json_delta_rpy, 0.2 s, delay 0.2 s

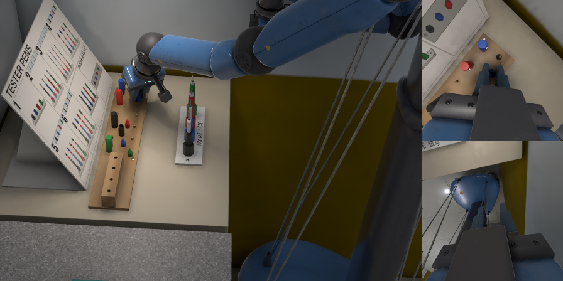R 233 -236 1006, 1 0 -100, 0 -100 0, 30. L 553 -202 893, 23 -39 -89, -86 -50 0, 17. Base. Camera 358 1171 1943, 0 -75 -66, -100 -4 5

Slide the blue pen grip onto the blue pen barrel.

{"left": {"position": {"x": -0.5, "y": 0.1, "z": 8.6}, "rotation": {"roll": 0.0, "pitch": 0.0, "yaw": 0.2}, "grip": 0.00}}
